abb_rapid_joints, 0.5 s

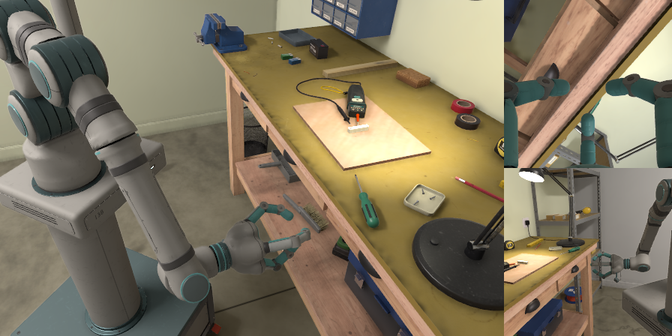R joints 17 6 81 60 105 76 -156, 583 120 119, 60 79 -7, -6 14 99, 57, tips 0 -39 169, 33 19 169, -33 19 168. Camera 746 -470 765, -34 72 -61, 90 43 0
MoveAbsJ [17.2,5.9,81.3,60.3,104.9,75.8,-156.3], vmax, fine, tool0;
g_MoveTo 57.3;
Set_thumb [0.0,-39.0,168.9];
Set_index [32.9,18.9,168.5];
Set_middle [-33.3,18.9,168.3];

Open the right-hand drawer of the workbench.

MoveAbsJ [18.3,29.6,82.4,36.1,113.7,85.0,-154.7], vmax, fine, tool0;
g_MoveTo 57.9;
Set_thumb [0.0,-39.3,168.9];
Set_index [33.4,19.1,168.7];
Set_middle [-33.8,19.1,168.5];
